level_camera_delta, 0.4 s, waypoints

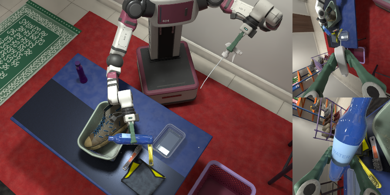R -91 1372 549, 16 41 -90, -18 91 38, 40. L 363 1106 885, -55 71 -45, 33 68 66, 19. Camera 1570, -2 87 50, 100 2 0

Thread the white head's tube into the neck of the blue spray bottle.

R499477532482463565492 L500500500500500500481
